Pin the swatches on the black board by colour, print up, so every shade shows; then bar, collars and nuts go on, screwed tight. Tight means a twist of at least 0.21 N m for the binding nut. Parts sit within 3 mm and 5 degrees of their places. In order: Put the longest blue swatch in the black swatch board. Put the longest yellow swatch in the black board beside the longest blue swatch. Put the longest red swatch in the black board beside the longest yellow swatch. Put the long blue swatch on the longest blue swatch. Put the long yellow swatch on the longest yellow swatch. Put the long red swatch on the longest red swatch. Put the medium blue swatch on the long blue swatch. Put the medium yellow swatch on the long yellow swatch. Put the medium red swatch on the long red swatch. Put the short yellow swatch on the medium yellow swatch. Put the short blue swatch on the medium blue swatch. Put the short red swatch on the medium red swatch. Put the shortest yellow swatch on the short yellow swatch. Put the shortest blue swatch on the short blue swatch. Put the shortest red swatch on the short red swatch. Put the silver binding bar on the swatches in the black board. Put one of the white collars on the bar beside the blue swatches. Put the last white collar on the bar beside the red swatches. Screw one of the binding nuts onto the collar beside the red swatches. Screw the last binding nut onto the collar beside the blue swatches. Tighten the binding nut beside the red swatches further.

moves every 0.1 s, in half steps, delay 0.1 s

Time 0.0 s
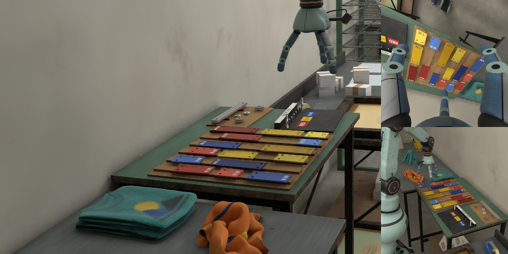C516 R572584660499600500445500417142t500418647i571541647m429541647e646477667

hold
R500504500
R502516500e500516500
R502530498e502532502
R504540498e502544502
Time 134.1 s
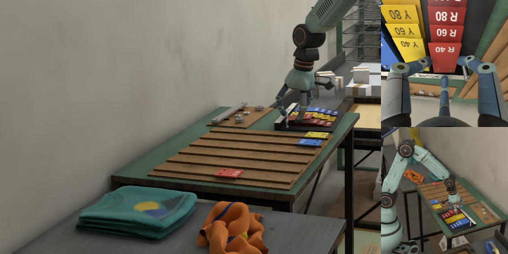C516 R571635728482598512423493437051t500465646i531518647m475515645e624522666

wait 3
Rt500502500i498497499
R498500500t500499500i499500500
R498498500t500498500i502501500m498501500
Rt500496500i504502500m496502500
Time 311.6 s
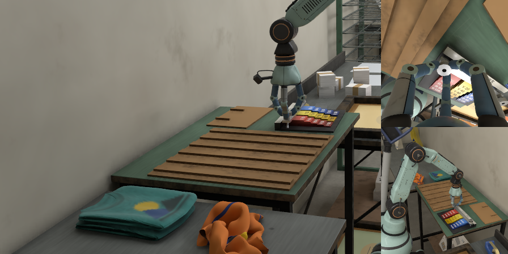C516 R563631719500600500530500595022t500480646i516509646m487513645e630520691

Rt500498500i502501500m498501500
Rt500496500i503502500m496501500
Rt500490500i508506500m488503500
Rt500476500i520512500m475510500
Rt500478500i520512500m475509500
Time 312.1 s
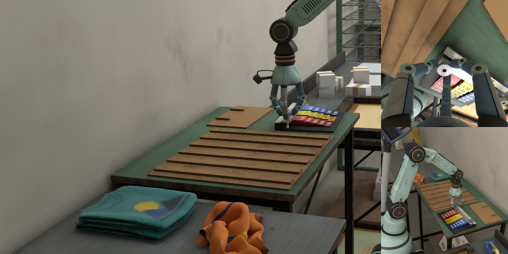C516 R563631719500600500531500595032t500475646i521511646m483516646e630520691

Rm484506500
Rt500495500i506504500m493501500
hold
R500498500
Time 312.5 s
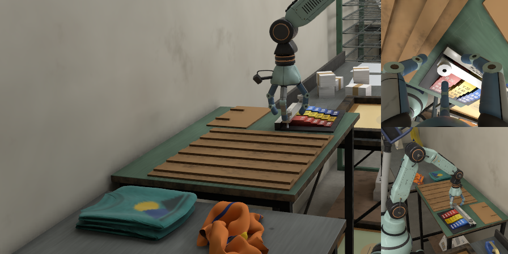C516 R563631719500600500531500595077t500453646i540523646m460524646e630520691

R500492500
R500480500
R500464500
R500452500
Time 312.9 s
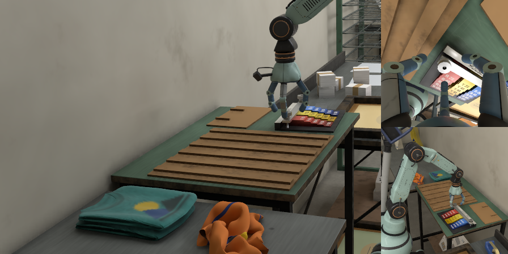C516 R563628719500600500531500595078t500453646i540523646m459523646e631520691

R502446498
R514444493
R529442488
R549442479
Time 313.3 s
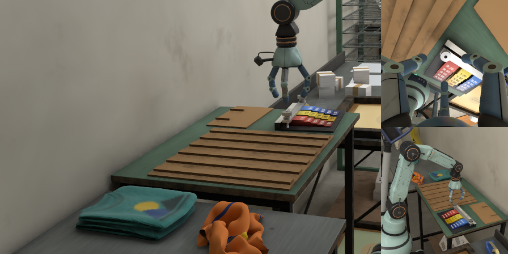C516 R565616718500600500531500595078t500453646i540523646m459523646e637518688

R565442472
R566444472
R559448475
R543460481
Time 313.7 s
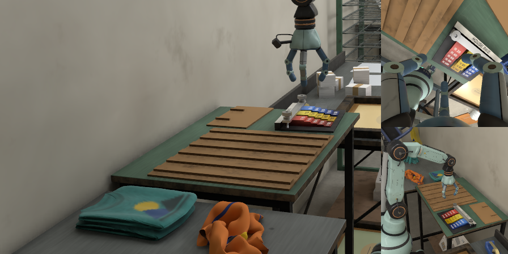C516 R579603712499600500531500595078t500453646i540523646m459523646e653514681

R525478489
R510490495
hold
hold
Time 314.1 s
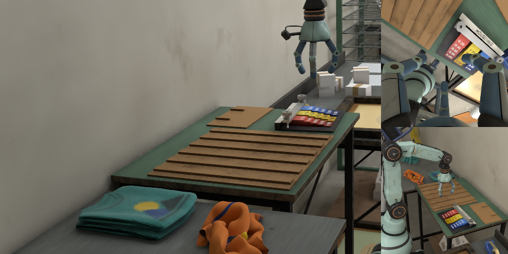C516 R584599710500600500531500595078t500453646i540523646m459523646e661513678

R500500500
hold
hold
hold
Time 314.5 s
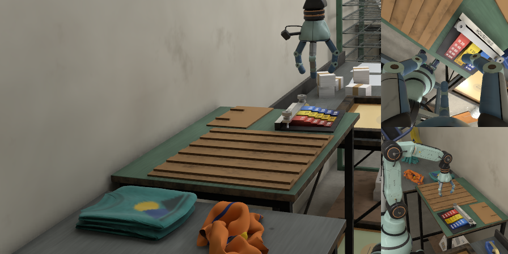C516 R584598710500600500531500595078t500453646i540523646m459523646e661513678

hold
hold
hold
